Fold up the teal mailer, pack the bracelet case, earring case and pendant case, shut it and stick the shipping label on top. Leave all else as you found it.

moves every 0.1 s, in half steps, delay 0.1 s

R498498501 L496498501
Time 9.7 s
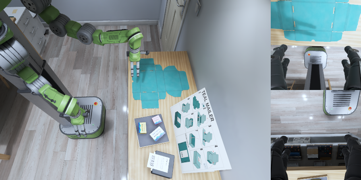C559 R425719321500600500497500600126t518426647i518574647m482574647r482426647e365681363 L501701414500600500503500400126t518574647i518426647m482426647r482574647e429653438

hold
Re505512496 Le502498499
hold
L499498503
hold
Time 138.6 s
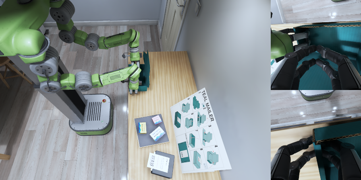C559 R499748394500600504509496599004t518492641i518512642m482517643r482497642e424688375 L504723421510588454506546589000t518507646i518495646m482494647r482506647e425690462

R525502487 L516492535527496505500t500511500i500488500m500488500r500512499
R542500481500502500500 L519492542532496508500t500515501i500483501m500483500r500517500
R551500476 L519492544534496507500
R555500475499502498500 L519490542534496507500t500506500
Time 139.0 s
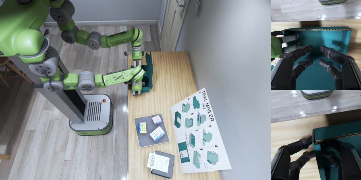C559 R506748391500600504510496599004t518492641i518512642m482517643r482497642e429687375 L507722429506595471502529596020t518519647i518483647m482483646r482517646e430686461

R550498474499504498500 L517490543534496507500r500503500
R538498481 L517490543534496507500m500499500
R525498487 L513492538532496506500
R511498494 L507494521518498504500
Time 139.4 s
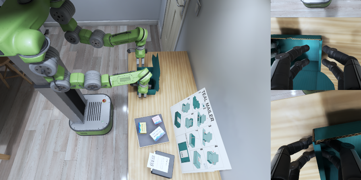C559 R516748386500600504512496599004t518492641i518512642m482517643r482497642e438685374 L511721439501600495499505600029t518523646i518477647m482477646r482523647e436679458

L501498508507498502500i500501499m500501500r500499500
hold
hold
Rr500526481
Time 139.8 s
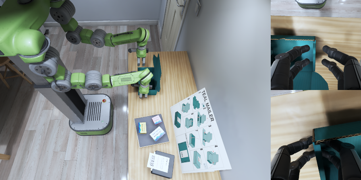C559 R517748386500600504512496599004t518492641i518512642m482517643r482497642e439685374 L512720441500600500498500600028t518523646i518478646m482478646r482522647e439677457

Ri500487495m500480492r500524484
R501496504496490501500t500504498i500494498m500491497r500512494
R505488509492474501500t500499500i500500501m500500501r500500501
R505488509491474499500i500501500m500501500r500499500
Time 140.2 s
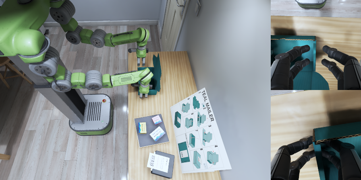C559 R517748386500600503509497600005t518492641i518512642m482517643r482497643e440684374 L512720441500600500498500600028t518523646i518478646m482478646r482522647e439677457

Rt500498500i500501500m500502500r500499499
R496498501i500501499
Rr500500499
hold
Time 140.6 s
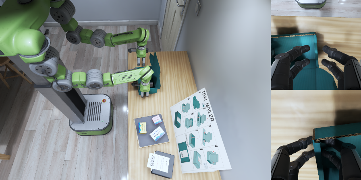C559 R518747387500600500498500600010t518489642i518515642m482519643r482494643e441684376 L512720441500600500498500600028t518523646i518478646m482478646r482522647e439677457

hold
hold
Rm500499500
Rt500496501i500504501m500503501r500496500
R497496499t500487503i500512503m500510502r500481502
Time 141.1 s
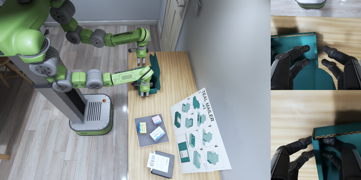C559 R518747387500600500498500600010t518489642i518515642m482519643r482494643e441684376 L512720441500600500498500600028t518523646i518478646m482478646r482522647e439677457

R499494496t500485504i500514504m500512503r500476503
Rt500487503r500481503
Rt500492502m500504501
hold
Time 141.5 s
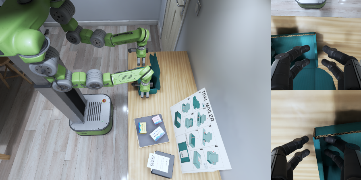C559 R518746387500600500498500600033t518477645i518526645m482528646r482477645e441684375 L512720441500600500498500600028t518523646i518478646m482478646r482522647e439677457

hold
Rr500499500
Rt500499500
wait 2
R499466504500490500500
R501432510500482500500
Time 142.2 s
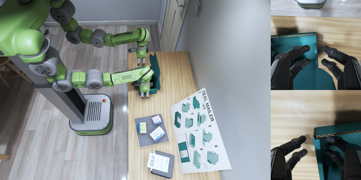C559 R518746386500600500498500600043t518470646i518529646m482530646r482470646e441684375 L512720441500600500498500600028t518523646i518478646m482478646r482522647e439677457

R504418518502484499500
R505430526500490500500
R512462540
R519498549
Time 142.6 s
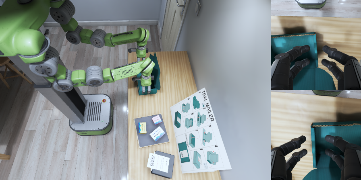C559 R519731391501600500488500599043t518470646i518529646m482530646r482470646e442678377 L512720441500600500498500600028t518523646i518478646m482478646r482522647e439677457

R512520536
R505520515
R497518503i500501501
R496522499
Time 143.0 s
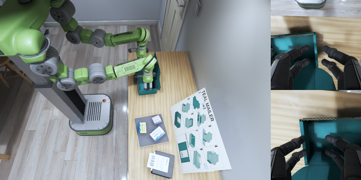C559 R522733397501600499488501599043t518470646i518529646m482530646r482470645e446676380 L512720441500600500498500600028t518523646i518478646m482478646r482522647e439677457

R496524499t500500501r500500502
R496522499503500503500t500501501i500496500m500497500r500502501
Rt500505500i500490498m500491499r500507500
Rt500507499i500488497m500489498r500510499
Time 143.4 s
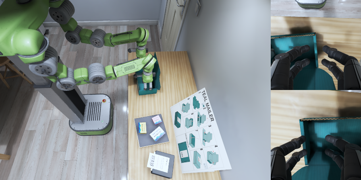C559 R522733397501600498488502599043t518471646i518530647m482530646r482471646e446676380 L511720441500600500498500600028t518523646i518478646m482478646r482522647e439677457

R494518502t500506499i500493498m500492498r500508499 L500498500499502498500
R496496506t500497501i500505501m500504501r500500501 L501494508496512493500
R492470503t500483502i500523503m500522503r500484503 L502490518489524487500
R488454472t500473501i500532502m500532502r500472502 L500488525486530484500
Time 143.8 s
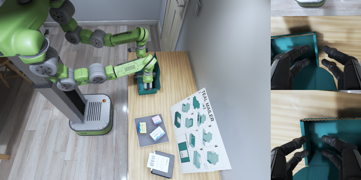C559 R522732397500600499487501599034t518472646i518523645m482523645r482475645e446676380 L512720441503600498503502600028t518522646i518478646m482478646r482522647e438678457

R481456437502498499500t500477500i500527500m500527500r500474500 L496486527486530484500
R477468413500494500500r500484499 L497486522486530484500
R483478407500488500500i500507499 L501486521488530483500
R490488404501482502500 L503488522488530483500
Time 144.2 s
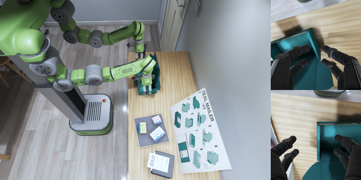C559 R519725386501600500486500599088t518447647i518551647m482551647r482449647e443674375 L513718446512598487523510597028t518522646i518478646m482478646r482522647e433684462

R495496405501476502500m500501500 L503490522487530486500
R498498408500474500500 L504490524487530486500
R498500408498472501500e509516465 L502490525486530484500e498506513
R504502408498474501500 L500488523488530483500
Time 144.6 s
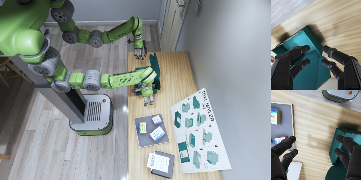C559 R518724364500600501468499595091t518446647i518554647m482554646r482446647e442675368 L514715451520594474547515587028t518522646i518478646m482478646r482522647e431687467

R511504408498478501500 L500488523486530484500
R520502409499482498500 L501488523486530484500
R523506412499482498500 L504490524486530484500
R525508411497482499500 L504490524488530483500
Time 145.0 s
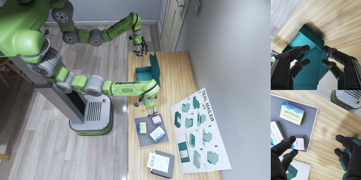C559 R521725345500600501453499589091t518446647i518554647m482554646r482446647e446676360 L515713455523589460567516573028t518522646i518478646m482478646r482522647e430688471

R525508411497482499500 L502488525488530483500
R525506411497484499500 L502488525486530484500
R526508415499484498500 L502488525486530484500
R523522425499486498500 L502488525486530484500
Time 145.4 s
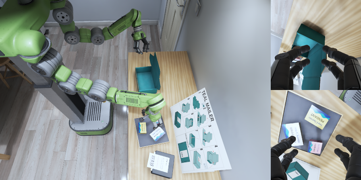C559 R527727326499600501443499582091t518446647i518554647m482554646r482446647e453674351 L516710459523581447582513555028t518522646i518478646m482478646r482522647e431689476

R517534439499488496500 L501490523487530486500
R507528466 L504490524486530484500
R502510489497498497500 L503490522489528485500
R498498501497500499500 L499492517492518490500
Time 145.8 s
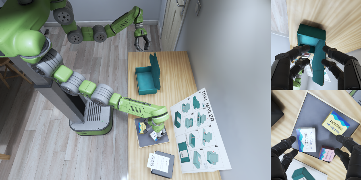C559 R530732316500600501437499578091t518446647i518554647m482554646r482446647e458673344 L517708464519573435593507535028t518523646i518478646m482478646r482522647e434687481

hold
R497498503
hold
hold
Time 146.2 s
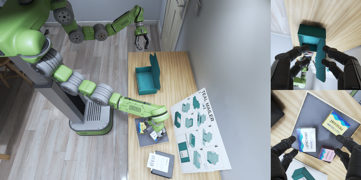C559 R530732316500600500437500577091t518446647i518554647m482554646r482446647e458673344 L517707465518571432595505530028t518522646i518478646m482478646r482522647e436686483

hold
R498498501 B503498500
B511492498
B518487497
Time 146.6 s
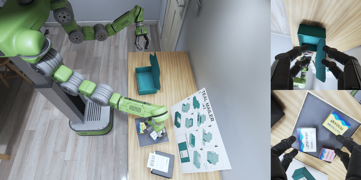C559 R531732316500600500437500578091t518446647i518554647m482554646r482446647e458673344 L517707465518571432595505530028t518522646i518478646m482478646r482522647e436686483

B518487497
B510493498
hold
hold
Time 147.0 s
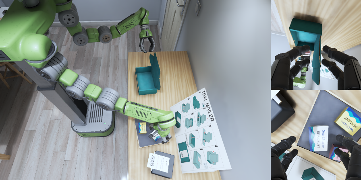C559 R538734309499600501437499578091t518446647i518554647m482554646r482446647e464673339 L526708458516572432596506529028t518523646i518478646m482478646r482522647e443686478

hold
hold
hold
hold
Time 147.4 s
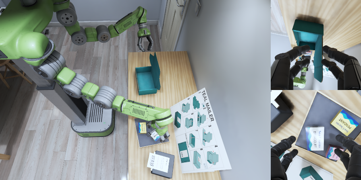C559 R535731311500600500437500578091t518446647i518554647m482554646r482446647e464673339 L522707460518571432596504529028t518522646i518478646m482478646r482522647e443686478

hold
hold
hold
hold
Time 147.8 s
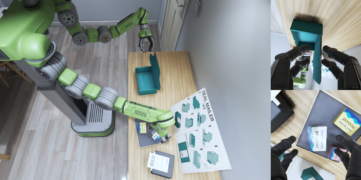C559 R536733310500600500437500578091t518446647i518554647m482554646r482446647e464673339 L524708459517571432596505529028t518522646i518478646m482478646r482522647e443686478

R494526506t500506500i500495500m500494500r500504500
R494556508 L500500500
R494566506i500495500r500505500
R496550501499500498500i500495500m500495500r500505500
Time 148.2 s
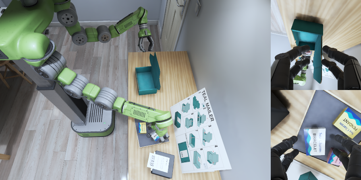C559 R535739311500600500438500578083t518451647i518550646m482549646r482449647e463676339 L524707460517571432596505529028t518522646i518478646m482478646r482522647e443686478

R496528499i500495500m500495500r500505500
R496508501t500501500i500495500m500495500r500505500
Rt500502500i500495500m500495500r500505500
Rt500503500i500495500m500495500r500505500
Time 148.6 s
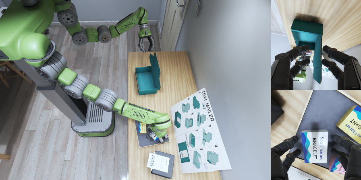C559 R535745311500600500437500578076t518452647i518545646m482544646r482455647e463679340 L524707459517571432596505529028t518522646i518478646m482478646r482522647e443686478

R498498501t500504500i500495500m500495500r500505500
Rt500504500i500495500m500495500r500505500
Rt500505500i500495500m500495500r500505500
Rt500505500i500495500m500495500r500505500
